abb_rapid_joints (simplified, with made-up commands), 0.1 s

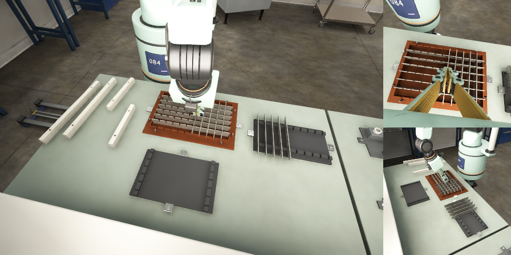R joints -25 43 128 18 33 7, 423 245 50, -42 0 -91, -1 100 0, 1. Torso joints 198. Camera 909 310 581, -60 -10 -79, -20 98 3
MoveAbsJ [-24.6,42.7,128.5,18.4,33.4,6.6], v10, fine, tool0;
g_MoveTo 1.0;
Set_torso [198.4];

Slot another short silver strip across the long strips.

g_MoveTo 16.0;
